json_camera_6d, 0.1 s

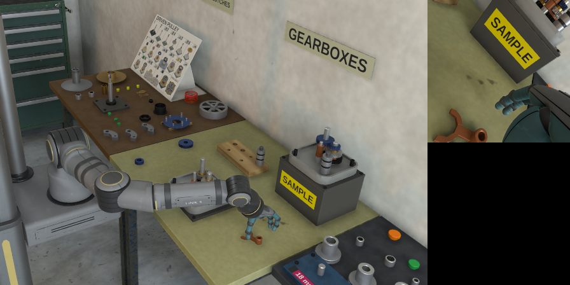R 132 252 1364, -6 86 51, 84 -23 48, 72, tips 13 -3 104, 20 81 106, 5 84 105. Base. Camera 947, 6 -86 -51
{"arm": {"position": [0.132, 0.252, 1.364], "rotation": [-0.532, -0.463, 0.709, 0.845, -0.228, 0.485], "gripper": 0.072, "thumb": [0.013, -0.003, 0.104], "index": [0.020, 0.081, 0.106], "middle": [0.005, 0.084, 0.105]}, "base": [0.000, 0.000, 0.000]}

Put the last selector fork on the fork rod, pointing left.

{"arm": {"position": [0.131, 0.255, 1.367], "rotation": [-0.532, -0.457, 0.713, 0.845, -0.227, 0.485], "gripper": 0.051, "thumb": [0.013, 0.010, 0.104], "index": [0.020, 0.070, 0.106], "middle": [0.005, 0.072, 0.105]}, "base": [0.000, 0.000, 0.000]}
